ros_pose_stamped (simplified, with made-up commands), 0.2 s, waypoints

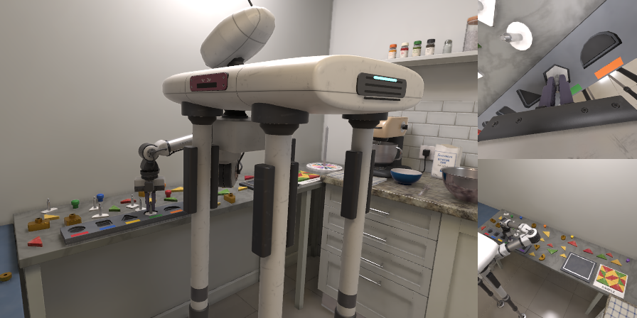R 558 112 905, 0 0 -100, -45 -89 0, 10. Base. Camera -514 539 1320, 76 -62 -19, -63 -78 2
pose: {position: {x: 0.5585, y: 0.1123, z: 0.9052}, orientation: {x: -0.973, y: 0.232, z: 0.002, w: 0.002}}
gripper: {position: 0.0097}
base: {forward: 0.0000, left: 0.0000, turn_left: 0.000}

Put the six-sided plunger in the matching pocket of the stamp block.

pose: {position: {x: 0.5582, y: 0.1124, z: 0.9052}, orientation: {x: -0.972, y: 0.237, z: 0.002, w: 0.002}}
gripper: {position: 0.0277}
base: {forward: -0.0002, left: -0.0001, turn_left: 0.000}
